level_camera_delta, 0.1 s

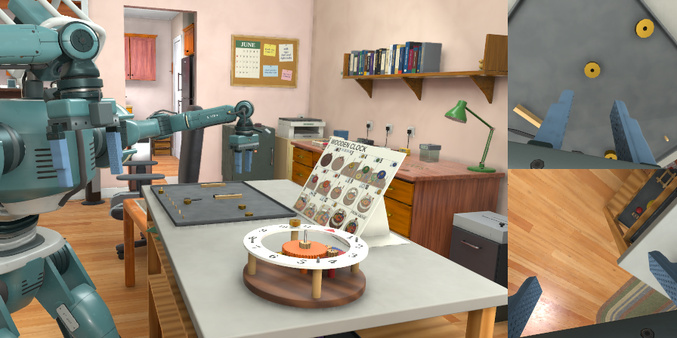R -263 142 719, 12 99 -4, 36 0 93, 110. L -30 273 1532, 0 100 0, -62 0 -78, 39. Base. Camera 424, 0 17 98, 100 -3 0

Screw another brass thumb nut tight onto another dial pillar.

R500500500 L499541501
